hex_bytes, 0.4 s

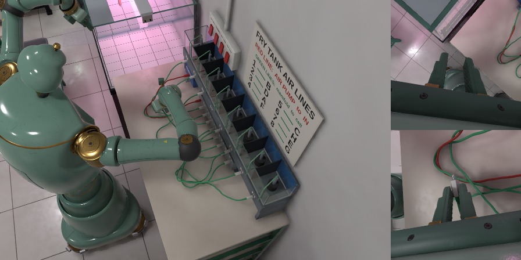R -136 1224 878, -24 90 36, 84 1 54, 12. L -448 969 1122, 23 94 27, 76 0 -65, 26. Base. Camera 1351, 1 85 53, 100 -2 0

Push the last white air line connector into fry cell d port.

6D397D6E952E83ADE4FFF800800800800800800C28800800800
